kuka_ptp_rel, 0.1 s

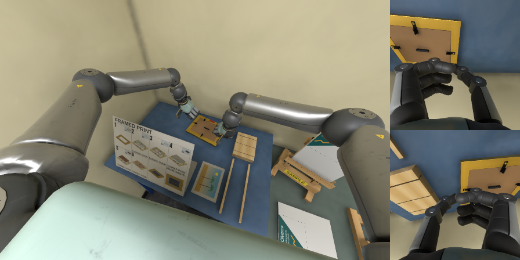R joints 83 15 -101 86 -71 -22 87, 590 -34 94, 29 0 -96, 28 96 9, 0, tips 0 -1 145, 23 11 109, 0 11 109, -23 11 108. L joints 87 33 -104 73 -57 0 22, 685 198 106, 24 -17 -96, 32 94 -9, 0, tips 0 0 145, 23 -10 109, 0 -13 113, -23 -10 109. Torso joints 851. Base. Head 15 52. Camera 130 20 710, 59 16 -79, 25 -97 0

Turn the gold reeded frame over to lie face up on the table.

L: SET_middle({middle_x 0.0, middle_y 1.0, middle_z -2.1})
